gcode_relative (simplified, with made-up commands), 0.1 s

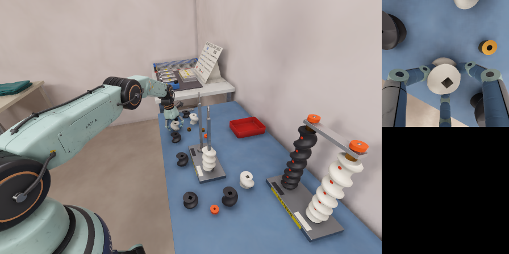R 535 482 28, 15 8 -99, -26 -96 -12, 40, tips 0 -26 145, 25 14 146, -26 14 146. Base. Camera 174 -351 619, 41 72 -56, 84 -53 -7

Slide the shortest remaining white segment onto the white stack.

G91 G1 X0.0 Y0.0 Z0.0 A0.0 B0.0 C0.0 S22.8
